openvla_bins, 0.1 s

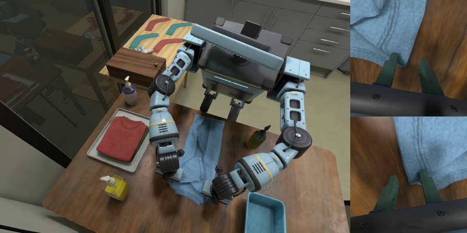R -23 288 818, 0 58 81, 93 30 -22, 36. L 155 356 772, -8 56 82, 92 36 -15, 36. Base. Camera 871, 4 -57 -82

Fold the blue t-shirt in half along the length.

128 130 130 128 127 129 84 128 130 131 128 128 128 84 128 128 128
